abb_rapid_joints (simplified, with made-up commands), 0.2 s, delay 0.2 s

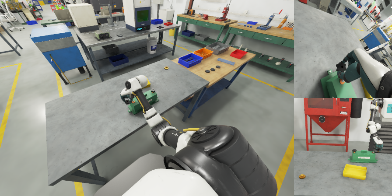R joints 26 9 94 32 -90 -33, 544 -218 131, 0 0 -100, 77 64 1, 16, tips 16 25 124, 15 68 125, 6 45 62, -10 43 56, -22 42 51. Torso joints 457. Base. Head -36 47. Camera 56 -51 708, 55 -39 -74, -58 -81 0
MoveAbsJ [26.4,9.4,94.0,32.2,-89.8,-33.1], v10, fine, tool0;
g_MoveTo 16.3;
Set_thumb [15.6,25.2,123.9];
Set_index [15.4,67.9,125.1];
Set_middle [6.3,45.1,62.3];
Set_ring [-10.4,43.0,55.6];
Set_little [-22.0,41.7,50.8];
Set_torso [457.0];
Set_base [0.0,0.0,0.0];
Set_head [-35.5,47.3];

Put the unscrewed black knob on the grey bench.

MoveAbsJ [23.0,1.1,87.2,23.9,-80.9,-37.7], v300, fine, tool0;
g_MoveTo 1.0;
Set_thumb [16.4,33.5,122.0];
Set_index [16.4,59.7,123.1];
Set_middle [6.3,44.4,62.8];
Set_ring [-10.6,43.3,55.4];
Set_little [-21.5,41.7,50.8];
Set_base [-0.2,0.1,0.0];
